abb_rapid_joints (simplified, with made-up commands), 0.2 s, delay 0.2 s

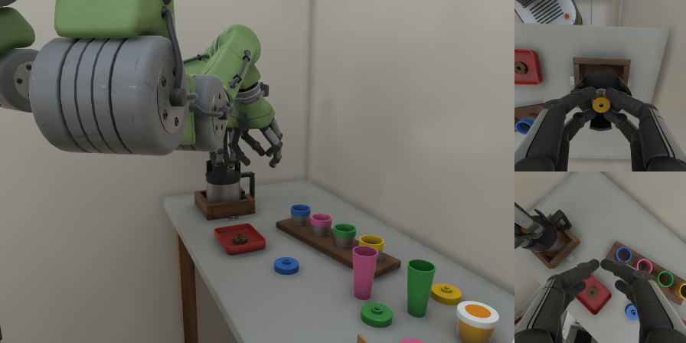R joints -29 -20 86 46 139 106 -111, 543 23 1037, 42 8 -90, 27 -96 4, 1, tips 18 -8 147, 18 9 146, -18 31 147, -18 -31 147. L joints 1 15 56 33 48 -131 -71, 601 203 982, 0 0 -100, 47 88 0, 12, tips 18 14 147, 18 -14 147, -18 -14 147, -18 14 146. Torso joints 795. Base. Camera -177 -555 1258, 74 61 -27, 63 -77 0
T_ROB_R: MoveAbsJ [-29.3,-20.2,86.0,45.9,138.8,105.7,-111.4], v10, fine, tool0;
T_ROB_R: g_MoveTo 0.9;
T_ROB_R: Set_thumb [18.4,-8.3,146.5];
T_ROB_R: Set_index [18.4,8.6,146.4];
T_ROB_R: Set_middle [-18.4,30.7,147.0];
T_ROB_R: Set_ring [-18.4,-31.0,146.7];
T_ROB_L: MoveAbsJ [0.6,14.6,56.3,33.0,47.6,-130.6,-71.3], v10, fine, tool0;
T_ROB_L: g_MoveTo 11.8;
T_ROB_L: Set_thumb [17.9,13.9,147.1];
T_ROB_L: Set_index [18.4,-13.9,146.8];
T_ROB_L: Set_middle [-18.4,-14.0,147.1];
T_ROB_L: Set_ring [-18.4,13.7,146.4];
Set_torso [794.9];
Set_base [0.0,0.0,0.0];

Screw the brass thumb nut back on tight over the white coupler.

T_ROB_R: g_MoveTo 0.5;
T_ROB_R: Set_thumb [18.4,-8.9,146.5];
T_ROB_R: Set_index [18.4,8.3,146.3];
T_ROB_R: Set_middle [-18.4,30.8,146.9];
T_ROB_R: Set_ring [-18.4,-31.2,147.2];
T_ROB_L: MoveAbsJ [0.6,14.5,56.4,33.0,47.8,-130.8,-71.6], v10, fine, tool0;
T_ROB_L: g_MoveTo 0.0;
T_ROB_L: Set_thumb [17.9,7.8,147.1];
T_ROB_L: Set_index [18.4,-7.6,146.8];
T_ROB_L: Set_middle [-18.4,-8.0,147.1];
T_ROB_L: Set_ring [-18.4,13.8,146.2];
Set_base [-0.1,0.1,0.0];
